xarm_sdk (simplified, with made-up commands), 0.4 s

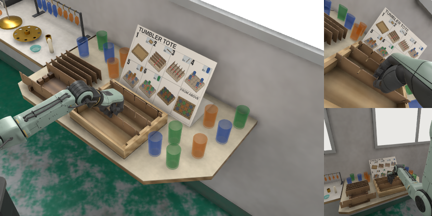R 390 -401 73, 5 -6 -100, 66 -75 8, 0, tips 19 47 148, 30 64 150, 8 65 149, -13 52 67. Base. Camera -646 -470 1160, 69 -9 -72, -10 -99 3
arm.set_servo_cartesian([389.7, -400.9, 73.2, 175.5, 0.4, 41.5])
arm.set_gripper_position(0)
arm.move_thumb(19.1, 47.4, 148.1)
arm.move_index(30.2, 64.0, 149.9)
arm.move_middle(8.1, 65.2, 149.2)
arm.move_ring(-13.4, 52.0, 67.0)
base.move(0.0, 0.0, 0.0)

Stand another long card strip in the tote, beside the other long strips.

arm.set_servo_cartesian([389.7, -400.9, 72.7, 175.6, 0.4, 41.5])
arm.set_gripper_position(44)
arm.move_thumb(18.8, 42.5, 148.4)
arm.move_index(30.3, 68.9, 150.2)
arm.move_middle(8.2, 70.0, 149.4)
arm.move_ring(-13.4, 52.1, 67.0)
